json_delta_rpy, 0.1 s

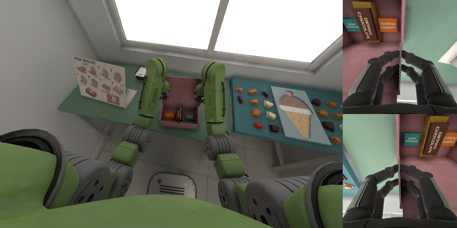R 586 -122 988, 24 0 -97, -3 100 -1, 0, tips 19 -7 145, 18 6 145, -18 6 145, -18 -6 146. L 586 114 989, 24 0 -97, 2 100 0, 0, tips 19 7 146, 18 -5 146, -18 -6 146, -18 7 146. Base. Head 6 58. Camera 103 7 1557, 53 6 -85, 11 -99 0

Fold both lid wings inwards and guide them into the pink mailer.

{"right": {"position": {"x": -4.7, "y": 0.5, "z": -2.8}, "rotation": {"roll": 0.3, "pitch": -2.4, "yaw": -1.3}}, "left": {"position": {"x": -4.4, "y": -0.7, "z": -2.7}, "rotation": {"roll": -0.2, "pitch": -2.5, "yaw": 0.9}}}
